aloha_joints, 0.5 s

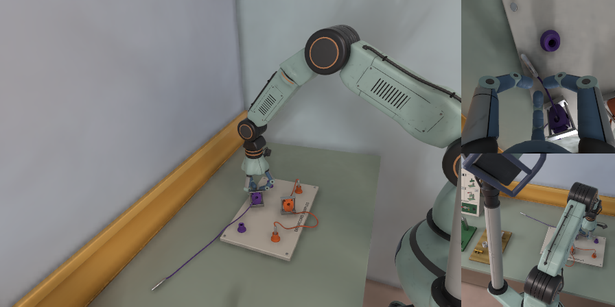R joints -12 46 88 -3 39 -151, 534 118 828, 1 0 -100, -97 25 -1, 19, tips 0 -18 133, 15 8 133, -15 9 132. Torso joints 283. Base. Camera -137 689 1460, 72 -51 -47, -62 -78 -10
[-0.210, 0.797, 1.537, -0.050, 0.675, -2.640, 0.13, 0.000, -0.018, 0.133, 0.015, 0.008, 0.133, -0.015, 0.009, 0.132, 0.283, 0.000, 0.000, 0.000]

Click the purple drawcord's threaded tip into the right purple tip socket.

[-0.212, 0.827, 1.538, -0.052, 0.645, -2.636, 0.13, 0.000, -0.018, 0.133, 0.015, 0.009, 0.132, -0.015, 0.009, 0.133, 0.283, 0.000, 0.000, 0.000]
